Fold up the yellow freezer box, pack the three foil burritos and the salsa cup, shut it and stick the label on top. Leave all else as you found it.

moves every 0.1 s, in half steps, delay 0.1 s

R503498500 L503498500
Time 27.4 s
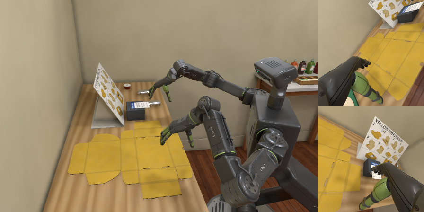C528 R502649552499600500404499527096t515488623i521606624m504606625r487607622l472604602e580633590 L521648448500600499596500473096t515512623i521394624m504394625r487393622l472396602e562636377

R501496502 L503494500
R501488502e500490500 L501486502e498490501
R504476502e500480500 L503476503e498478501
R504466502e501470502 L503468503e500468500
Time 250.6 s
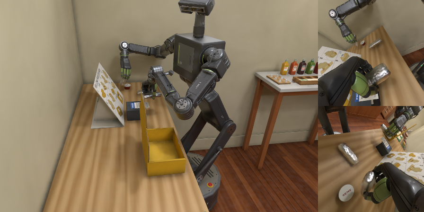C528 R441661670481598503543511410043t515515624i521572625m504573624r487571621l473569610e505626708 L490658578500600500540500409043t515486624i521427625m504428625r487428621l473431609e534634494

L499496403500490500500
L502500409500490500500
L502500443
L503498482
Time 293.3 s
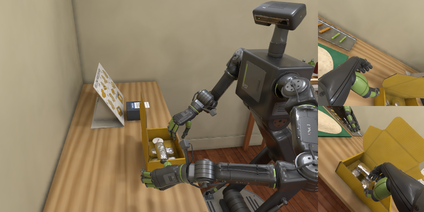C528 R525664482484599493410483459033t516523624i521571625m504571625r487571622l472574609e574659560 L497653416467543584586477546064t515493625i521414626m504414625r488414622l473412609e609617376

hold
R503498503
hold
R503502503t499505500i500495500m500495500r500495500l500495500 L497498503
R503522503 L476500502
R501544504i500495500m500495500r500495500l500495500 L453502500
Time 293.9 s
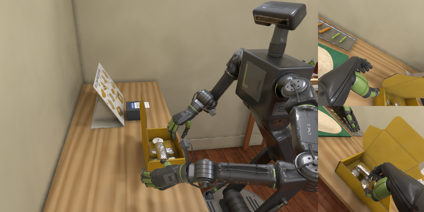C528 R525665483484598493410483459028t515525624i521569625m504569625r487569622l472571609e575660561 L496653416467543584586477546064t515493625i521414626m504414625r488414622l473412609e606618377

R501552504t500504500i500495500m500495500r500495500l500495500 L442504499
R503548503t500504500i500495500m500495500r500495500l500495500 L443504498e445512531
R503528503t500504500i500495500m500495500r500494500l500495500 L450504506498500501500e449508530
Rt500504500i500495500m500495500r500494500l500495500 L459504516
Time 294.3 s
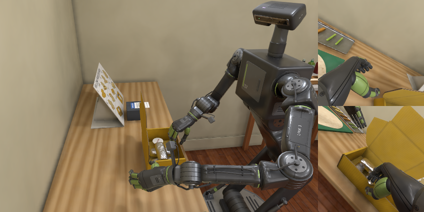C528 R525675483485599493410483459018t515530624i521563625m504563625r487563622l472566609e579661563 L484654416467543584586477545064t515493625i521414626m504414625r488414622l473412609e597621382

Rt500504500i500495500m500495500r500494500l500495500 L469508532498502504500
Rt500504500i500495500m500495500r500494500l500495500 L478506542500502506500
Rt500504500i500495500m500495500r500494500l500495500 L486508551500502506500
Rt500505500i500494500m500495500r500495500l500495500 L490508553500502506500
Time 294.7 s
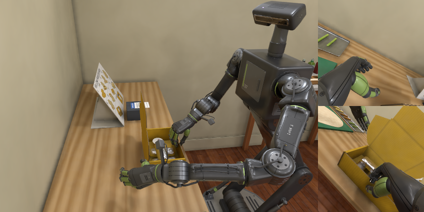C528 R525676483484599493410483459006t515535624i521556626m504556625r487555622l472559609e580661564 L476656423468542585588479544064t515493625i521414626m504414625r488414622l473412609e589625389

Rt500501500m500497500r500496500l500494500 L496504535
Rt501506498i499498498m500500499 L500498513
Rt501513495i499495497m500499498
Rt502519493i499492496m500498498
